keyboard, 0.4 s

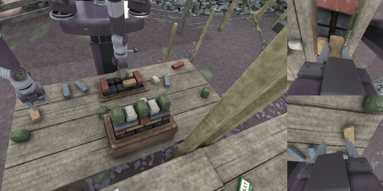R -466 640 401, 0 100 0, -80 0 -61, 62. L -80 606 630, 1 100 0, -37 0 93, 39. Base. Camera 1513, 7 79 61, 100 -8 0

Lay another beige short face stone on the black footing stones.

R> a41 f14 s25 q2 L> a45 f10 s8 e1 x9
